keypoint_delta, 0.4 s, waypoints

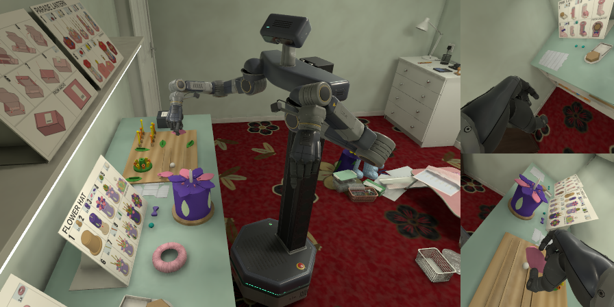R -254 719 1356, 3 100 -2, -8 -2 -100, 26, tips 16 18 107, 17 74 108, 6 45 65, -10 41 58, -22 42 52. L 185 511 697, 0 100 0, 31 0 95, 26, tips 15 -18 125, 15 -75 126, 6 -44 74, -10 -40 66, -22 -39 60. Base. Camera 1730, 0 53 85, 100 0 0

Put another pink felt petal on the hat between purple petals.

R530412397507499481497500512t500503499i501495499m500500500r500500500l500500500 L500500500499500496502500505t500500500i500500500m500500499r500500500l500500500 B500500500
